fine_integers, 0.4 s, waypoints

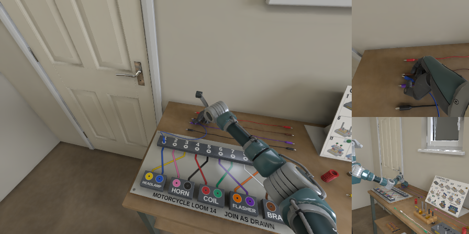R 715 55 858, 4 57 -82, 91 -36 -21, 11, tips 17 28 107, 18 65 106, 6 44 74, -10 40 66, -21 39 59. Base. Camera 135 18 1431, 70 18 -69, 24 -97 0
71458,5497,85822,-22028,-13976,-4857,1066,1740,2848,10656,1770,6463,10645,631,4364,7379,-1028,4022,6568,-2136,3921,5918,0,0,0

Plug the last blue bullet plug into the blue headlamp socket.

71317,5738,84319,-22045,-13965,-4843,1119,1744,2841,10657,1729,6666,10842,628,4376,7401,-1034,4013,6568,-2100,3926,5922,3,-8,-10
